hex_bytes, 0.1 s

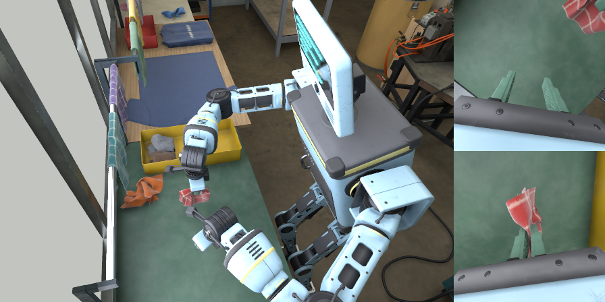R -96 925 629, -3 100 9, -22 -9 97, 7. L -54 911 432, -24 94 24, 72 1 69, 51. Base. Camera 1086, 1 75 66, 100 -2 0

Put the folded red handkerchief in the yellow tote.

7F48667D4819823723F408008008008008008008A6800800800
